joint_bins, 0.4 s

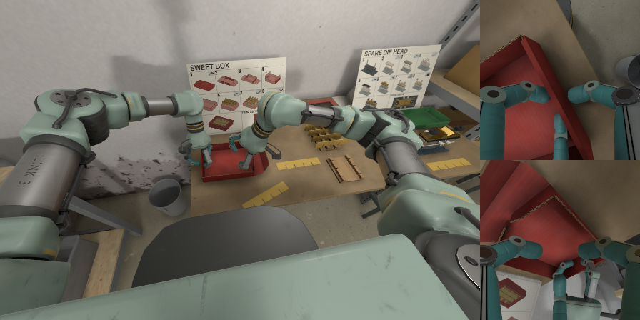R joints 72 39 -76 119 104 -92 -1, 453 -79 926, 12 36 -93, -30 90 31, 47, tips 0 -32 133, 28 16 132, -27 15 132. L joints 91 12 -116 70 146 -94 -12, 495 69 857, -35 1 -94, 2 100 0, 28, tips 0 20 133, 18 -10 133, -23 -12 133. Torso joints 369. Base. Head -10 53. Camera 100 -14 1394, 59 -10 -80, -17 -99 0

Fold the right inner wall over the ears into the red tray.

120 164 137 91 167 134 92 85 128 128 128 128 128 128 128 128 128 145 139 133 165 107 148 146 43 128 128 128 128 128 128 130 129 128 128 128 128 128 128 128
